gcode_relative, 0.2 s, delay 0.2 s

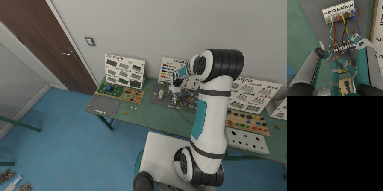R 591 74 981, 7 -9 -99, 36 -93 10, 20, tips 0 -18 147, 66 -21 150, 11 14 147, -11 15 147, -54 -17 147. Base. Camera 11 206 1760, 53 14 -83, 25 -97 0

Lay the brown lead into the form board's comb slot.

G91 G1 X0.5 Y-3.2 Z-7.8 A-1.3 B-0.4 C-13.0 S20.3
M100 (index) -0.9 -0.1 -0.5
